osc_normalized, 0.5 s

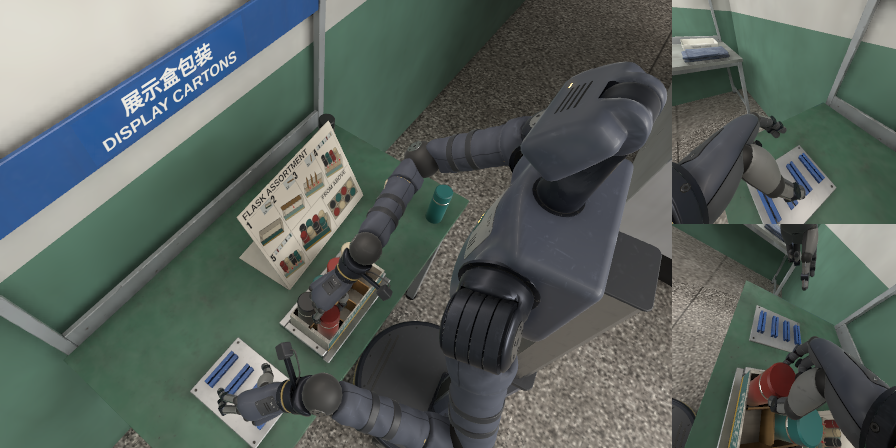R 345 177 986, -5 3 -100, 47 88 1, 32, tips 15 15 124, 15 79 126, 6 45 63, -10 43 56, -22 42 51. L 416 420 1052, 58 -28 -77, -43 -90 0, 86, tips 15 3 124, 24 -97 126, 7 -97 125, -10 -40 66, -22 -39 60. Base. Camera 178 531 2024, 23 -48 -85, -87 -49 4

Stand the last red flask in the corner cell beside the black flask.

[0.000, 0.006, -0.119, 0.000, 0.000, 0.000, 0.64, -0.004, 0.018, -0.007, 0.008, -0.020, -0.008, 0.000, 0.000, 0.000, 0.000, 0.000, 0.000, 0.000, 0.000, 0.000, 0.000, 0.000, 0.000, 0.000, 0.000, 0.000, -0.78, 0.000, 0.000, 0.000, 0.000, 0.000, 0.000, 0.000, 0.000, 0.000, 0.000, 0.000, 0.000, 0.000, 0.000, 0.000, 0.000, 0.000, 0.000]
